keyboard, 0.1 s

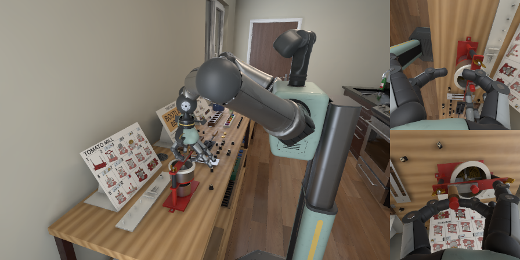R -37 426 921, -2 100 -10, -32 -10 -94, 12, tips 0 -17 128, 23 78 145, 0 12 130, -23 78 145. L -28 423 752, 0 100 0, -94 0 33, 25, tips 0 22 129, 23 -103 129, 0 -21 131, -23 -102 129. Base. Camera 676, 0 36 93, 100 -1 0

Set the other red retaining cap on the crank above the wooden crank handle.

R> f2 x12
